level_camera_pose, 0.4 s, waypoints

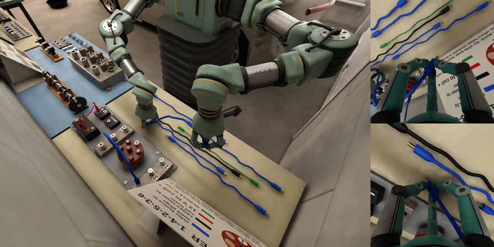R -176 684 514, -13 99 10, 76 17 -63, 21, tips 0 -19 146, 16 9 147, -15 9 147. L 79 492 288, 7 100 -5, 77 -8 -63, 11, tips 0 13 145, 12 -8 146, -11 -7 145. Base. Camera 1535, 1 80 60, 100 -2 0
R456671378487599510576517437021t500500500i500500500m500500500 L520623322507600495577492437011t500500500i500500500m500500500 B500500500

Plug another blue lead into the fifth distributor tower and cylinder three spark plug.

R456671378487599510576517437015t500499500i493495500m501500499 L520623322507600495577492437012t499482489i469516475m528509482
